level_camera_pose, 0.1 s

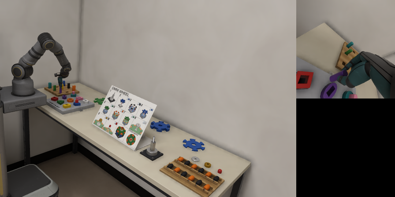R -620 673 1943, 1 100 0, -56 0 83, 5, tips 13 26 104, 13 51 105, 6 37 54. Base. Camera 1597, 4 33 94, 99 -13 0
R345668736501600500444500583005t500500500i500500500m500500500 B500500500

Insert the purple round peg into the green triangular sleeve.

R352667717500600500444501583000t501513496i502487495m500501498
